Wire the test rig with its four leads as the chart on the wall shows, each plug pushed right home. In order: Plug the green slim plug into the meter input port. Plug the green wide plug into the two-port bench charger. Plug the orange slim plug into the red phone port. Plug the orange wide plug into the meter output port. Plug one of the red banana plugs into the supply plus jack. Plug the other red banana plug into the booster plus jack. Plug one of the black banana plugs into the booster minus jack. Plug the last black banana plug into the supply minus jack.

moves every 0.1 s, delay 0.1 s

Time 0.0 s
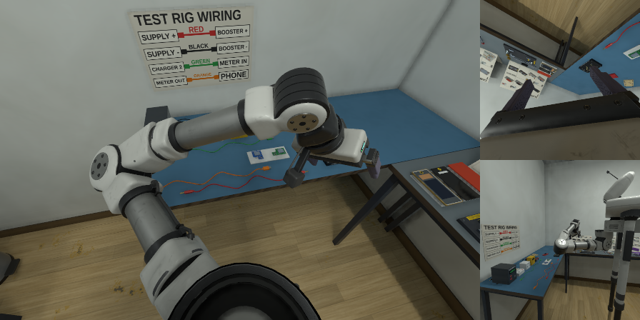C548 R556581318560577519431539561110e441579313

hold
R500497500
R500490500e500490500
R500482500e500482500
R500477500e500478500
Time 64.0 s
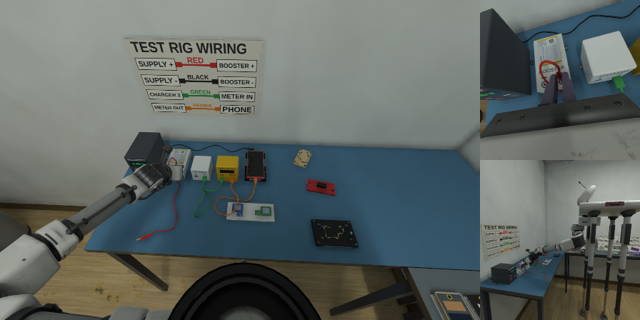C548 R439651378503567575600502494010e411584251

R500517501497500499500
R500502501500500500500
R500499502499500500500
hold
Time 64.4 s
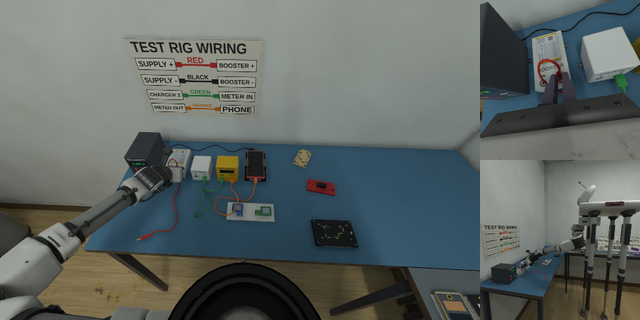C548 R439652377503567575600501494010e411583250

hold
hold
hold
R500501500499500500500
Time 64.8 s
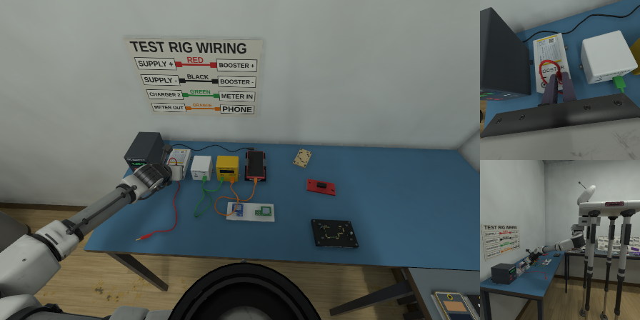C548 R439651378503567574600501494010e411583251

hold
R499500500499500499514
R499500500499500499506
hold
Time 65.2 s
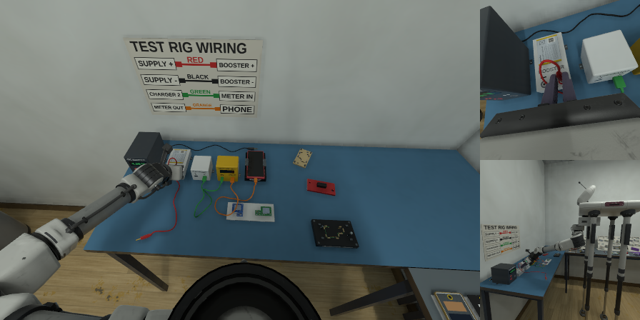C548 R439651378504568573600500494012e411581252

hold
hold
hold
R501500500500500500483
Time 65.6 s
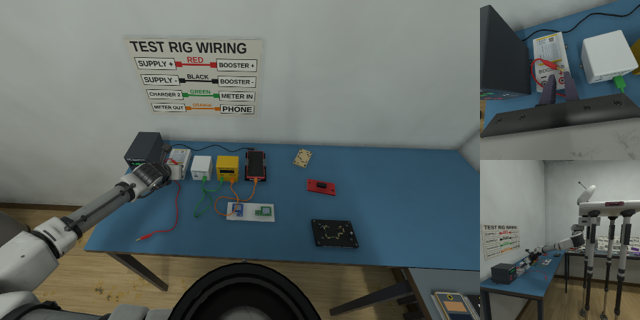C548 R439651378504568573600500494016e411581252

hold
R500500500
hold
hold
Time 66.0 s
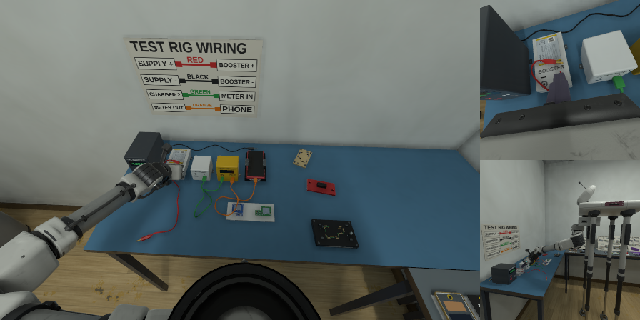C548 R439651378504568573600500494000e411582252

hold
R500502500
R500504500
R500506500
R500506500
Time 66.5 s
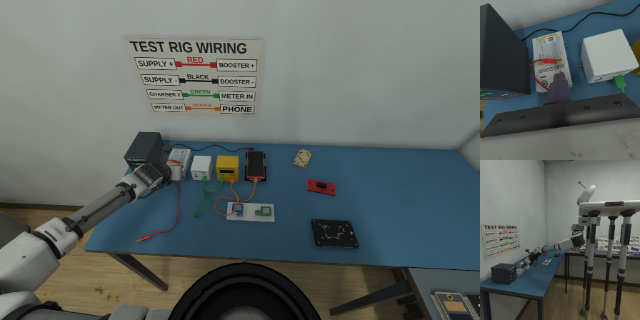C548 R439652378504568573600500494000e411582252

R500505500
R500505500
R501506500
R501506500
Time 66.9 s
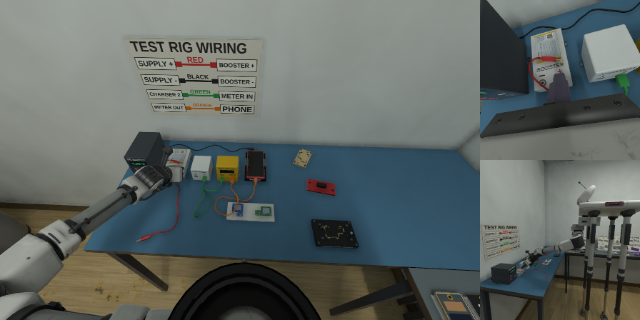C548 R439655377504568573600500494000e411585252

R500506500
R499506500
R500504500
R500504500
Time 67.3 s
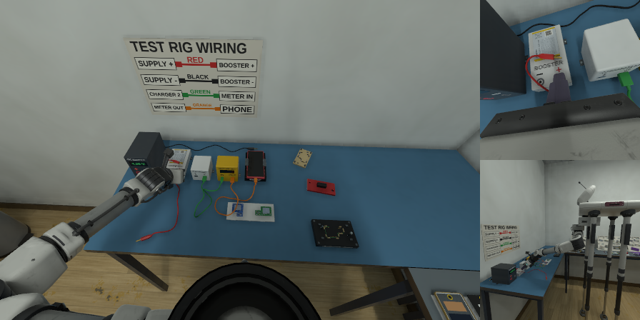C548 R439657378504568573600500494000e412587252

hold
hold
R500497498499502500524
R500491497497506500500
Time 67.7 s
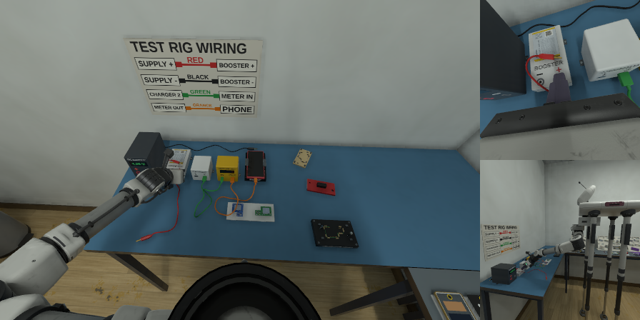C548 R439657378504568573600500494000e411586252

R501489494496511500500e501445515
R502492491495514501500e507429524
R500494490495513501500e512436526
R498495493496511501500e507468510
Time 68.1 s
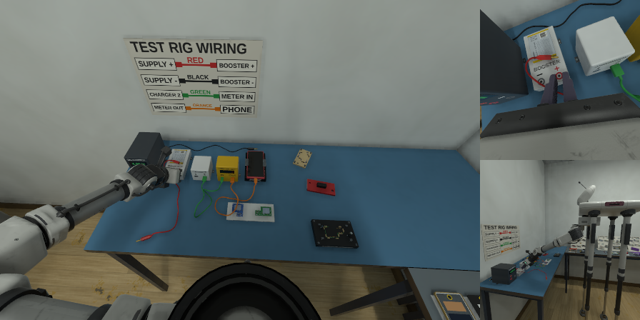C548 R440654375515572567597501477024e414561260

R498496493497510501500e498505492
R500497492497511501500e493523482
R501497489495514501500
R500496489494517502500
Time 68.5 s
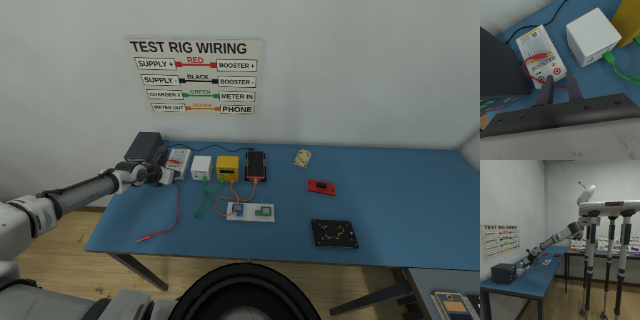C548 R439652371524576561593501462024e412566255

R499493493495519502500
R497492498495519503500
R497493503495519504500e501509515
R497494507495519504500e503503525
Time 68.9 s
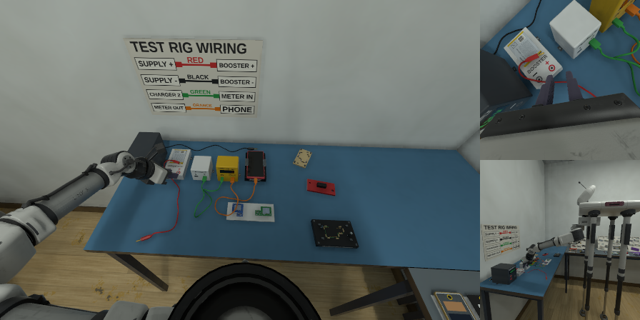C548 R438649369535582546579501439024e412574256

R498495509495519504500
R498496510496518505500
R498496510496518505500
R498497510496518505500
